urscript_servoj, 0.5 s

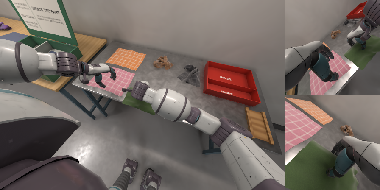R joints 65 12 -84 107 10 -92 80, 544 199 21, 3 1 -100, 99 11 3, 68, tips 21 14 153, 30 103 154, 6 102 154. L joints 65 101 -76 136 42 -30 48, 457 407 163, 7 -3 -100, -96 25 -8, 60, tips 22 -18 153, 30 -98 154, 6 -98 154. Torso joints 513. Base. Head 24 57. Camera 156 28 671, 49 22 -84, 41 -91 0
servoj([1.1390, 0.2133, -1.4575, 1.8719, 0.1826, -1.6004, 1.3960]) # right
rq_move(109) # right
set_thumb([0.021, 0.014, 0.153]) # right
set_index([0.030, 0.103, 0.154]) # right
set_middle([0.006, 0.102, 0.154]) # right
servoj([1.1426, 1.7700, -1.3281, 2.3786, 0.7244, -0.5283, 0.8400]) # left
rq_move(126) # left
set_thumb([0.022, -0.018, 0.153]) # left
set_index([0.030, -0.098, 0.154]) # left
set_middle([0.006, -0.098, 0.154]) # left
set_torso([0.513])
set_base([0.000, 0.000, 0.0000])
set_head([0.4212, 1.0014])

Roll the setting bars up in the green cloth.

servoj([1.1388, 0.2134, -1.4582, 1.8724, 0.1806, -1.6003, 1.3965]) # right
rq_move(183) # right
set_thumb([0.022, 0.038, 0.151]) # right
set_index([0.030, 0.088, 0.154]) # right
set_middle([0.006, 0.094, 0.153]) # right
servoj([1.1424, 1.7695, -1.3278, 2.3779, 0.7253, -0.5284, 0.8393]) # left
set_head([0.4196, 1.0009])
